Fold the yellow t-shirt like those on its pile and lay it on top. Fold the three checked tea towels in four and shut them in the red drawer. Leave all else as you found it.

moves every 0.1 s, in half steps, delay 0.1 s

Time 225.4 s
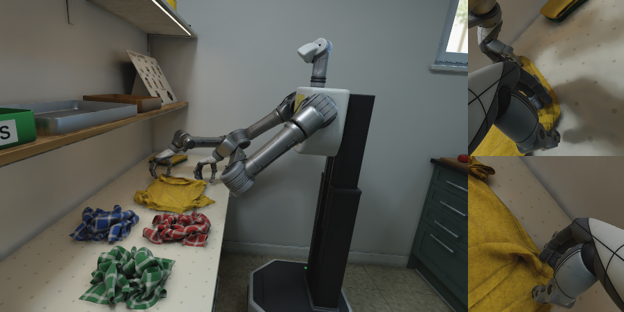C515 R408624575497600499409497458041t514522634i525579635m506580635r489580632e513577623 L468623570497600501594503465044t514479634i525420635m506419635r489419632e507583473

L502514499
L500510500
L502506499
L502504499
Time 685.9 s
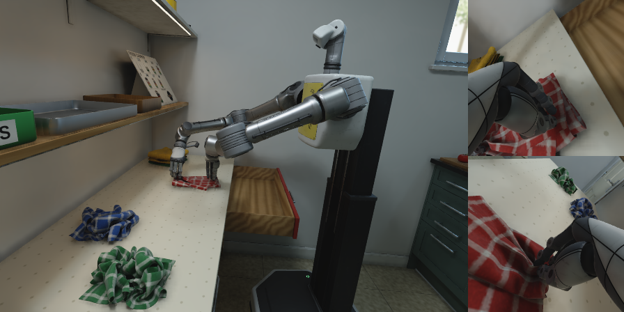C515 R432619568493599489500489401000t519551632i529560636m506559636r488553632e511548627 L479617564499600503514503401002t517458634i525441635m506440635r489439632e502544455

Rt503530483
Rt503530483
Rt503530483
Rt503530483
R503498497t503530483
Rt503530483
R503498497t503530483
Rt503530483
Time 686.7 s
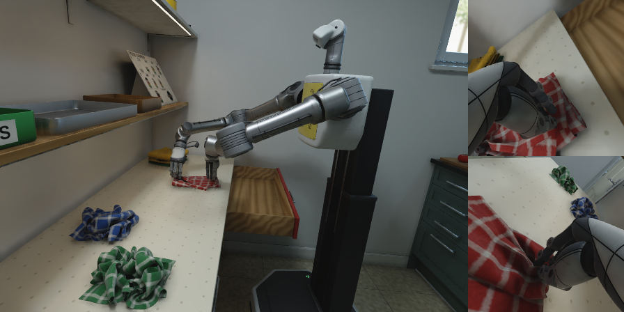C515 R432620567493599490500490401000t519551632i529560636m506559636r488553632e511548627 L478617564499600503514503401003t517459635i525440636m506440635r489439632e502544455

Rt503530483
Rt503530483 L504500498
R503504497t503530483 L504510498
R503512497t503530483 L502522499
R501516497t503530483 L502524499
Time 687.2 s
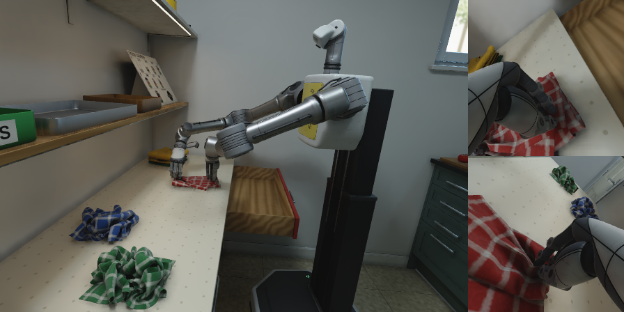C515 R432620567493599490500490401000t519551632i529560636m506559636r488553632e511548626 L479619564500600503514503401003t517459635i525440636m506440635r489439632e503545455

R501514497t503530483 L502520499
R503508497t503530483 L502512499
Rt503530483 L504504498
R501500497t503530483 L504500498
